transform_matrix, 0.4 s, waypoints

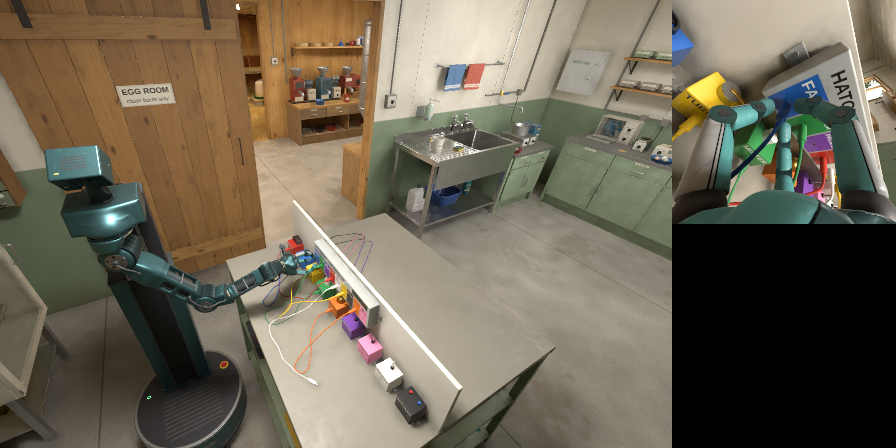R 141 661 1020, -1 98 -21, 87 11 48, 27, tips 0 -22 152, 19 11 153, -19 11 152. Base. Camera 1107 209 1943, -71 42 -56, 49 87 3
matrix: -0.495 0.869 -0.010 0.141 0.177 0.112 0.978 0.661 0.851 0.482 -0.209 1.020; gripper: 0.027; thumb: 0.000 -0.022 0.152; index: 0.019 0.011 0.153; middle: -0.019 0.011 0.152
base: 0.000 0.000 0.000

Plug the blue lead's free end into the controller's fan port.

matrix: -0.500 0.866 0.000 0.142 0.219 0.126 0.968 0.658 0.838 0.484 -0.253 1.021; gripper: 0.016; thumb: 0.000 -0.016 0.152; index: 0.013 0.008 0.152; middle: -0.015 0.009 0.152
